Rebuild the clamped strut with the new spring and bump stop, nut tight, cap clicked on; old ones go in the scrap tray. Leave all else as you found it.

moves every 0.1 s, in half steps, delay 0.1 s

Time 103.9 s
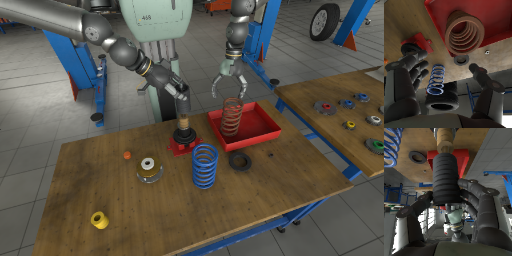C546 R489590387565573522467500594051t500463645i523527646m500531647r477527646e370514381 L535608402494597478596500473083t500553645i523453646m500453646r477452647e595512458

R502372501e493444521 L440492466471586521500t500501500m500503500
R499380502e493450521 L438496465473586527500t500497501i500504500m500505500r500505500
R490404503 L434504464478586531500t500499500i500500501m500501500r500501500
R477438505500498500500 L432512465484584533500t500495500e481524451
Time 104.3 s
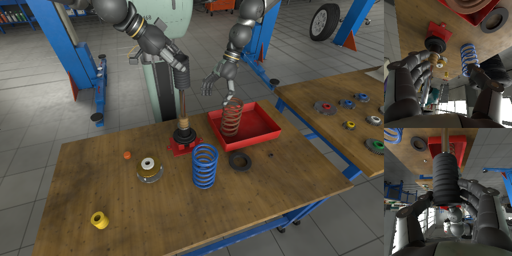C546 R489563388564573523467500594051t500463645i523527646m500531647r477527646e367502386 L521606394463589472560500420076t500550645i523457646m500457646r477456647e598518463

R455484507500494500500 L430524469489578530500i500501500m500501500r500501500
R436524511500492500500 L434532476492566527500t500499500i500500499m500499500r500499500
R422562515501490498500 L448532490498542518500t500499500
R417584517501488498500 L468522499499520508500i500499500
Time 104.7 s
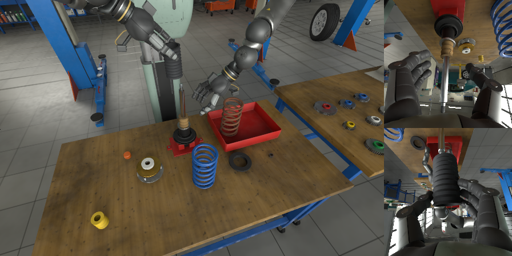C546 R481558389563573524464500593051t500463645i523527646m500531647r477527646e360502390 L506610388435576495507500400071t500546645i523458647m500457646r477457647e592523450

R417596519500486500500e448548526 L486510503499508504500
R423600519499486502500
R428602517499484502500
R429604513502484501500
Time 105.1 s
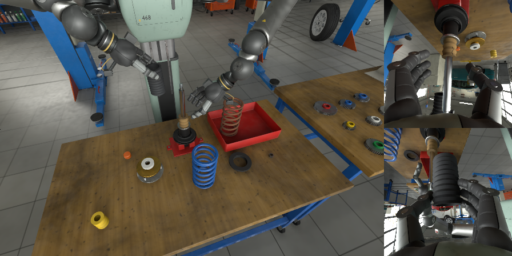C546 R461581393561573531454500589051t500463645i523527646m500531647r477527646e346516397 L502613387432573501498500400072t500546645i523456646m500457646r477456647e590526445

R432608512502484501500 L502500501
R438608514499484502500e490530503
R442612513497484501500e494538498
R449614512498486499500
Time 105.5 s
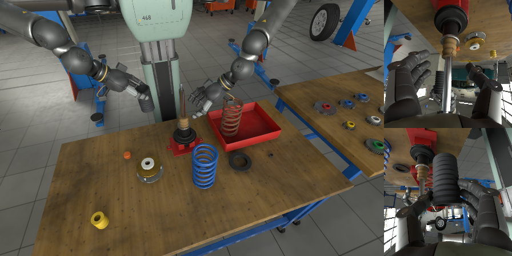C546 R447605395556573539443500582051t500463645i523527646m500531647r477527646e342524399 L502614387432573501498500400072t500546645i523456646m500457646r477456647e590526445

R456620510500486500500
R463618508499488502500e522548474
R475618506499490502500
R483610505498492499500
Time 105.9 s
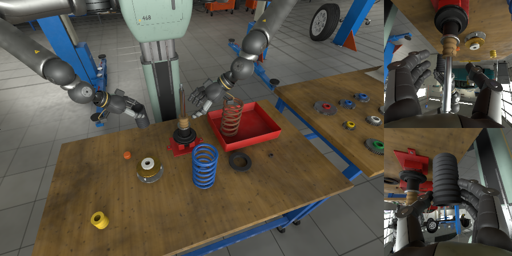C546 R438631397552573544436500577051t500463645i523527646m500531647r477527646e346535395 L502614387432573501498500400072t500546645i523456646m500457646r477456647e590526445

R492592504498494499500
R497566503e524542485
R501540503e512532496
R499522502499500502500
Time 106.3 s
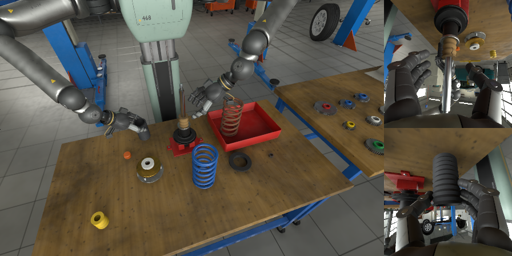C546 R436648397551572546433500574051t500463645i523527646m500531647r477527646e351542392 L502614387432573501498500400072t500546645i523456646m500457646r477456647e590526445

R500510500
hold
hold
hold
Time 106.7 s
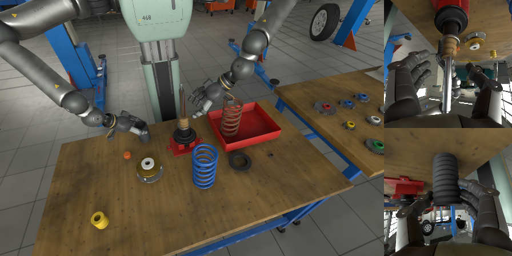C546 R436651397551573546433500574051t500463645i523527646m500531647r477527646e352544392 L502614387432573501498500400072t500546645i523456646m500457646r477456647e590526445

Rt500508499i500496499m500493499r500497499 L493506502t500498500i500502500m500502500r500502500
R499500502498498499500t500503500i500499500m500498500r500499500 L485516501t500495500i500505500m500505500r500505500
Rt500499500i500501500m500501500r500501500 L473530499t500492500i500509500m500509500r500509500
R500498500500502500500 L463542497t500489500i500511500m500511500r500511500
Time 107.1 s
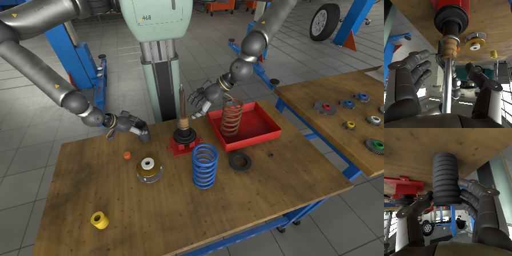C546 R436651397550573546432500574052t500462645i523527646m500531647r477527646e352544392 L501615387432573501498500400069t500544645i523458646m500458646r477458647e589527444

Rt500499500i500501500m500501500r500501500 L460544500t500488500i500511500m500512500r500511500
R499498502500500500500i500501500m500501500r500501500 L461538503t500488500i500511500m500512500r500511500
Rt500497500i500503500m500503500r500503500 L473528503t500488500i500512500m500512500r500512500
R499494502t500493500i500509500m500507500r500509500 L483518505t500488500i500512500m500511500r500512500
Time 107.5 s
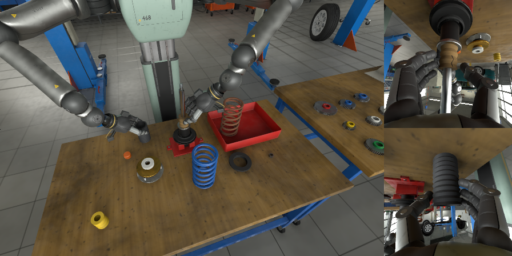C546 R436651397551573546433500574055t500461645i523529646m500533647r477528647e352544392 L492624387432573501498500400043t500532645i523471647m500472646r477471647e584533438

R495486496t500490500i500514500m500510500r500515500 L492508504t500491500i500512500m500501500r500512500
R485474488t500494500r500512500 Lt500501500i500512500m500499500r500512500
R469454474 Lt500495498i500501499m500504499r500500499
R455438459500504500500t500501500 Lt500490497i500502498m500508498r500499498
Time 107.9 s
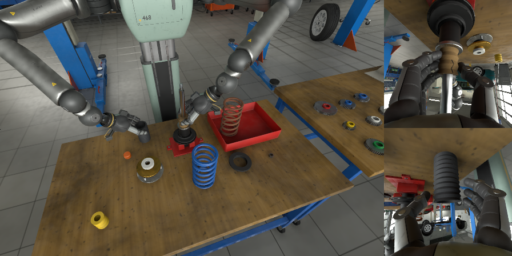C546 R435648396551573546433500574071t500453645i523541647m500542647r477541647e350542393 L491627387432573501498500400035t500527646i523480648m500475647r477483647e583535437

R446432438500514500500t500502500 Lt500485495i500503497r500499498
R441436421500526500500r500501500 Li500505498r500502499
R443454405500536500500 Lt500488496m500508498
R447474392500544500500 L499498504t500489497r500503499
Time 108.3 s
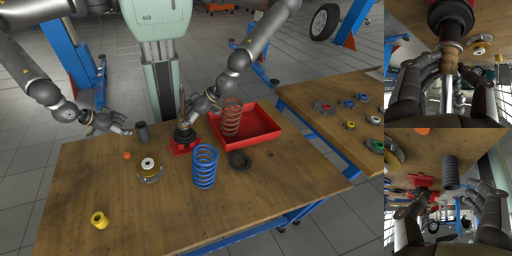C546 R424635382555573540441500580072t500454645i523543646m500543647r477543647e342536400 L490627387432573501498500400033t500526645i523479646m500475647r477482646e583535437

R455494388502548501500 L499484504
R460504386500552500500 L499464504e504478501
R462510382500554500500 L499430504e510460508
R463510385498554499500 L499400504e512446515
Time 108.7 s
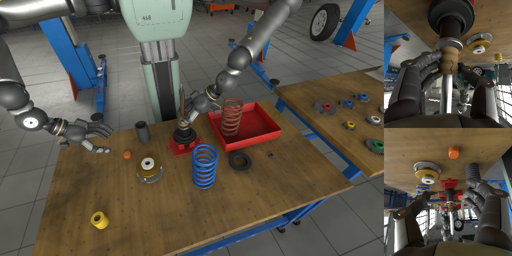C546 R412633354566573516477499597071t500454645i523543646m500543647r477543647e339537403 L490622387432573501498500400033t500526645i523479646m500475647r477482646e584531438

R463512383497556501500 L499376502e512436519
R467514386497554501500 L499366502e508434520
R475520381497552501500 L499358502e506432524
R486530385499548502500 L499360502
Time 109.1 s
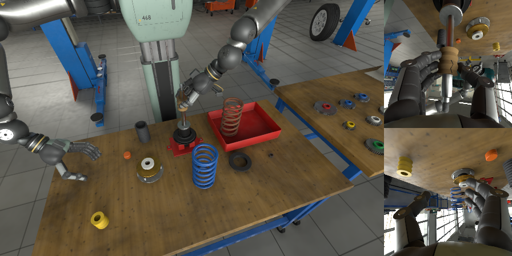C546 R404636328567573489517500599071t500454645i523543646m500543647r477543647e342541400 L490596387432573501498500400033t500526645i523479646m500475647r477482646e587516443

R506544400500540500500 L499370502
R523550423498532499500 L503388503500500500500
R529544455497520501500 L524426511500498500500
R526530480497510501500 L551462518499496502500
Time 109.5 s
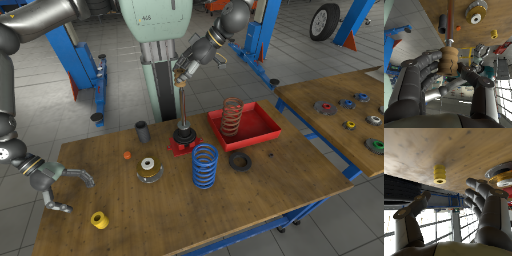C546 R405644309563573473541499591071t500454645i523543646m500543647r477543647e350548394 L490573387432574501499500400033t500526645i523480646m500475647r477482646e588508447

R518512498 L584504528501492503500e537506562
L605534533500490500500
L617552535500488500500
L619560536500486500500
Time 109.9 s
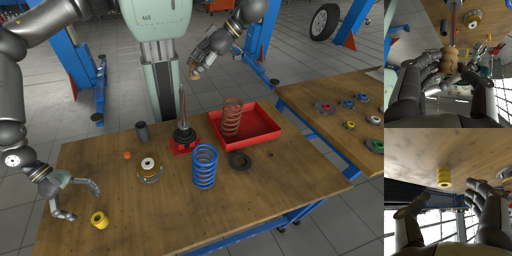C546 R408648306561573470545500589071t500454645i523543646m500543647r477543647e353551392 L506572391432573497504500400033t500526645i523480646m500475647r477482646e595509461

L619560536500484500500
L615558535500484500500
L615564535501484498500e519528573
L611566535501484498500
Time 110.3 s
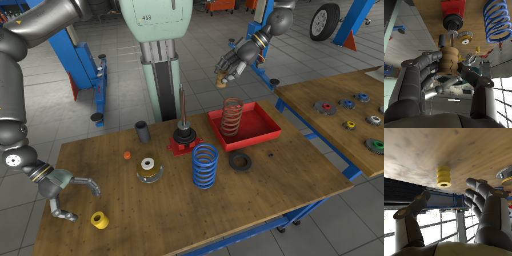C546 R408648306561573470545500590071t500454645i523543646m500543647r477543647e353551392 L532585398432573489516500401033t500526645i523480646m500475647r477482646e603518480

L607568532500482500500
L605576533500482500500
L599582531501484498500
L594588529501484498500
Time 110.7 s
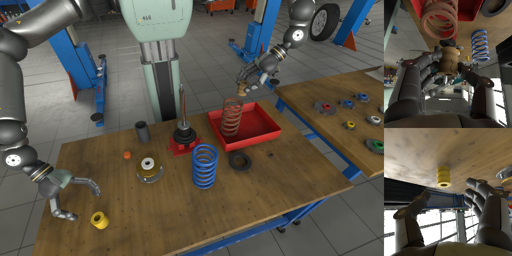C546 R408648306561573470545500590071t500454645i523543646m500543647r477543647e353551392 L556601405434573480528500404033t500526645i523480646m500475647r477482646e605525494

L584598526501484498500m500510497r500502500
L575606523501484498500
L559614519500486500500
L541616515498488499500
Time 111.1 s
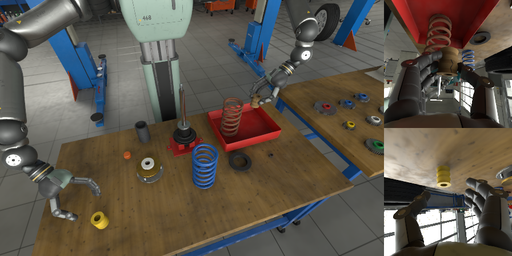C546 R408648306561573470545500590071t500454645i523543646m500543647r477543647e353551392 L575623410437573473539500408033t500526645i523480646m500475647r477482646e605531496

L524622511499490497500
L511622506501492498500
L501600503
L497572501
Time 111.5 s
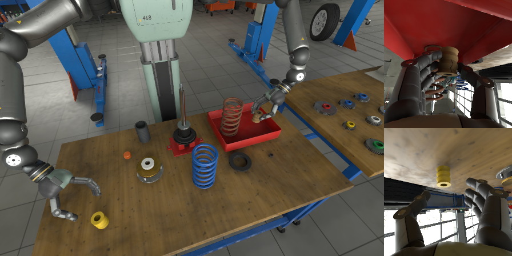C546 R408648306561573470545500590071t500454645i523543646m500543647r477543647e353551392 L582652412439573469546501411033t500526645i523480646m500475647r477482646e604542486

L498546499
L498528499
L497510501
L497502501
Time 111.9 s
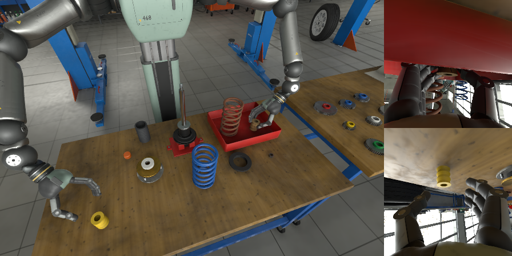C546 R408648306561573470545500590071t500454645i523543646m500543647r477543647e353551392 L581661412439573469546500411033t500526645i523480646m500475647r477482646e603546482

hold
hold
R504506495t500501500i500498500m500499500r500499500 Lt500491498i500504499m500508498
R508514488t500505500i500495500m500495500r500495500 L499500502500502500500t500497500i500501500m500503500r500501500
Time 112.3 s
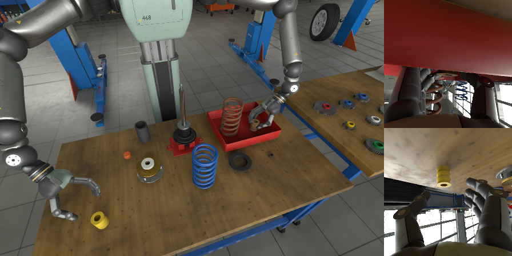C546 R408648306561573470545500590071t500454645i523543646m500543647r477543647e354552392 L581661412440573469546500411033t500526645i523480646m500475647r477482646e603546482

R518528479t500508500i500492500m500492500r500492500 Lt500501500i500499500m500499500r500499500
R527540472t500511500i500490500m500490500r500489500 L499500502500500500500
R534544476t500512500i500489500m500489500r500489500 Li500499500m500499500r500499500
R534540482t500512500i500488500m500488500r500488500 Lt500501500i500499500m500499500r500499500
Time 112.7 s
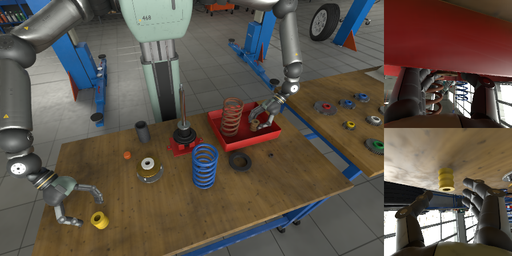C546 R413656301562573470544499590055t500462645i523534646m500535647r477534647e365559387 L582661412440573469546500411037t500527645i523479646m500473647r477481647e603546482

R525528490t500512500i500488500m500488500r500488500 Lt500502500i500497500m500497500r500497500
R515516493t500512500i500488500m500488500r500488500 L499494504t500507499i500491500m500494499r500491499
R505506498t500509500i500489500r500488500 L506486506t500510500i500489501m500492500r500486500
R501502503t500499500i500492500m500500499r500488500 L517474511t500511500i500487501m500490500r500485500
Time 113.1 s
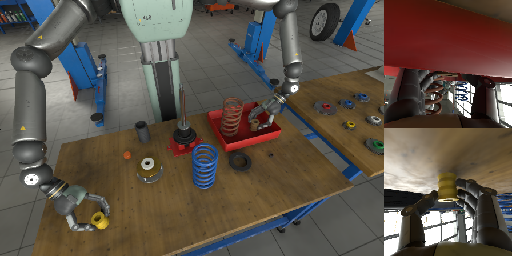C546 R417661298561573470544500590035t500473645i523522647m500525648r477522647e371563386 L582661412439573469546500411041t500530645i523475646m500471647r477478647e603546482

Rt500505498i500500499m500495498r500501499 L538452520t500512500i500488500m500489500r500486500
Rt500511496i500499498m500493497r500502498 L550432526500498500500t500512500i500488500m500489500r500487500
Rt500515495i500498498m500492498r500502498 L544414520501494496500t500512500i500488500m500489500r500488500e507468558
Ri500496499r500499499 L525402507502488494500t500512500i500488500m500488500r500488500e504464565
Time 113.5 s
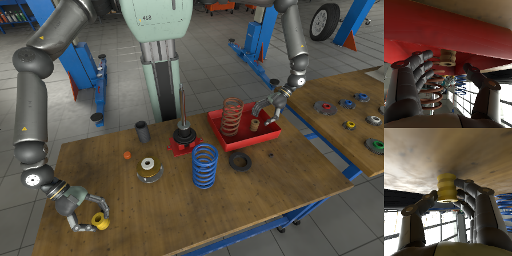C546 R418662298561573470545500590034t500473645i523521646m500524647r477517646e372563385 L589652416440573468546500411066t500542645i523461647m500458647r477460647e604541489

Rt500512497 L492394482505484491500t500513500i500488500m500488500r500488500e504466554
Ri500495499m500491498 L458392457508482488500t500513500i500488500m500488500r500488500
R497488501 L436398441511480487500t500513500i500488500m500489500r500489500
R499472502 L426408433511478487500t500512500i500489500m500489500r500489500
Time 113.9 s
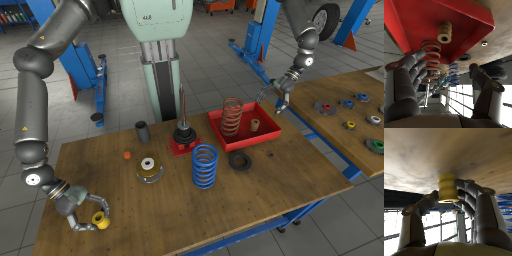C546 R418662298561573470545500590033t500474645i523521646m500525647r477518646e371563386 L587627411450579465558500418099t500558645i523444647m500442647r477444647e605533503

R504442506500498500500 L422412432511476487500t500512499i500489499m500489499r500489499
R511416517500492500500e455434501 L422414434511474487500t500510499i500491499m500491499r500490499
R525396537500488500500 L418414432513472488500t500506500m500495500r500494500
R540396559500484500500 L420418433515472488500i500497500m500498500r500497500e494458398
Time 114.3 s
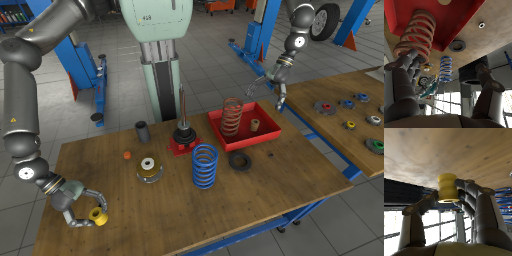C546 R419651299562573471542500591033t500474645i523521647m500525647r477518646e364554386 L573611398464586464570500429122t500570645i523432647m500431647r477432646e605530497

R557400573500480500500 L417418428515470488500e481446374
R563408580500478500500 L416422425517470489500m500501500e468438363
R566418583500478500500 L416430427517470489500e448428356
R569418586501478498500 L413430424517470489500
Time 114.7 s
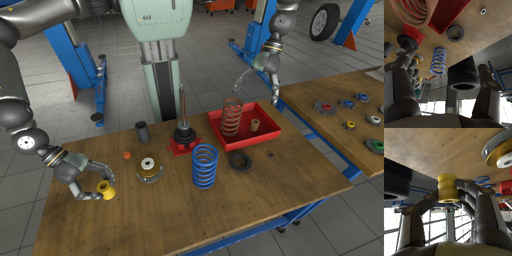C546 R432627316565573480528501596033t500474645i523521647m500525647r477518646e351538392 L553592380480593468585500448126t500573645i523429647m500429647r477429646e598515465

R570418589503476499500 L411436423518470492500e408420361
R570418589502474501500 L408444420520470492500e384416367
R569422586500474500500 L406460418517472493500e365424379
R569422586501474498500 L404480417517474493500e353450388
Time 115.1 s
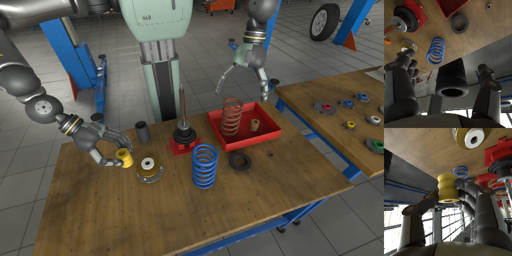C546 R445612333567573491513500599033t500475645i523521647m500525647r477518646e348533393 L537580365492597477594500466126t500573645i523429647m500429647r477429646e582501443

R569420586503476499500 L409514421517474495500e348482397
R573418588502474501500 L416548425516476497500e353520405
R573420588500476500500 L438586442514478497500e379556423
R575418588500476500500 L458610462511478498500
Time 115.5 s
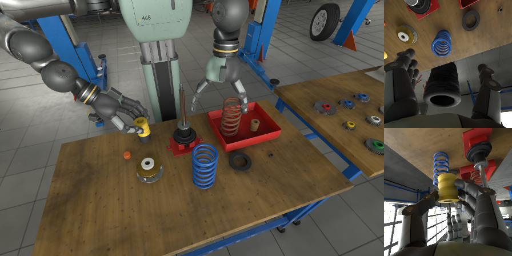C546 R460595351568573503495500600033t500475645i523521647m500525647r477518646e350527392 L517583348498599490599500485126t500573645i523429647m500429647r477429646e551496421

R574420590500476500500 L477616481511482500500
R573420588500478500500 L492604493508486501500
R572420590500480500500 L498578499504492499500
R569428586502484501500e552462474 L499546502500496500500
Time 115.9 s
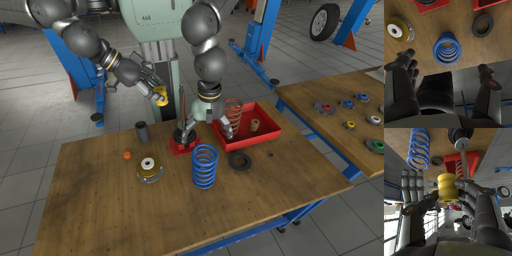C546 R475578370567573514478500598033t500475645i523521647m500525647r477518646e357520387 L511606342500600499600500499126t500573645i523429647m500429647r477429646e535513411

R558452574502488501500e549470477 L501520504500498500500
R545478559501490498500e540486483
R526508535501494498500
R512524515500496500500i500494498m500490497r500499500
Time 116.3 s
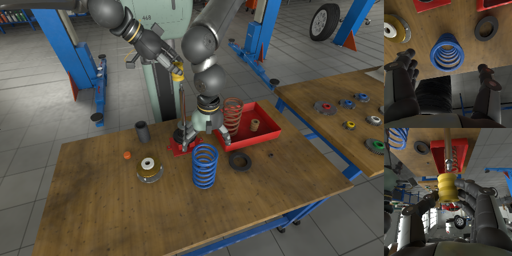C546 R489568387565573522468500595033t500475645i523521647m500525647r477518646e367514382 L511613342500600500600500501126t500573645i523429647m500429647r477429646e533518410

R502520505
hold
R501498503
hold
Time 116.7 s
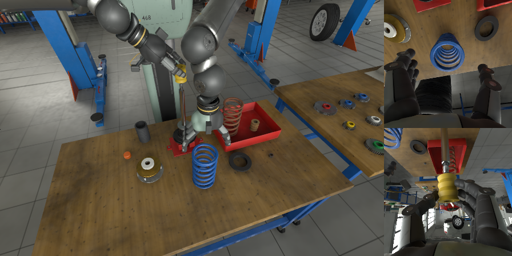C546 R489572387564573523467500594033t500475645i523521646m500525647r477518646e368516382 L510613341500600500600500501126t500573645i523429647m500429647r477429646e533518410

hold
hold
hold
R503498503 L502498505
hold
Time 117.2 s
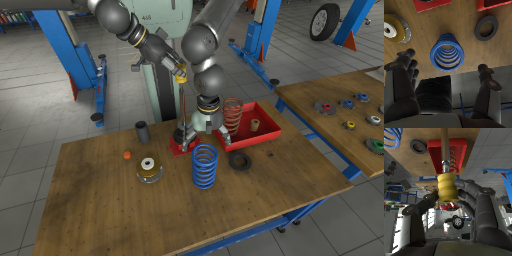C546 R489572387564573523467500594033t500475645i523521646m500525647r477518646e368515382 L511613341500600500600500501126t500573645i523429647m500429647r477429646e534518410

L503498503
hold
hold
R499504502
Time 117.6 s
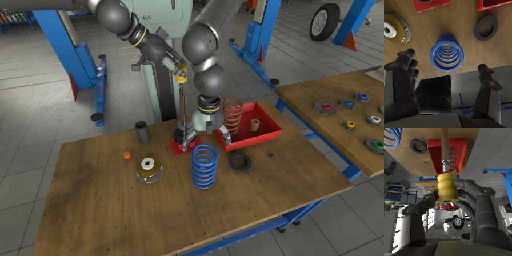C546 R489572387564573523467500594033t500475645i523521646m500525647r477518646e368515382 L511613341500600500600500501126t500573645i523429647m500429647r477429646e534518410

R499512502
R499522502
R501526503
R501532503
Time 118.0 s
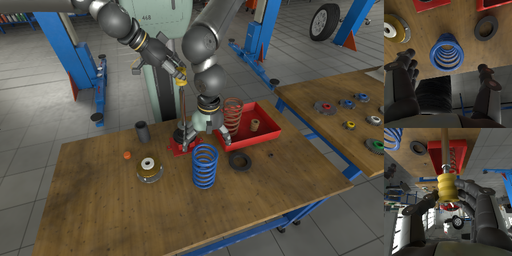C546 R489575387564573523467500594033t500475645i523521646m500525647r477518646e368517381 L511613341500600500600500501126t500573645i523429647m500429647r477429646e534518410

R501534503
R501530503
R501522503
R501512504
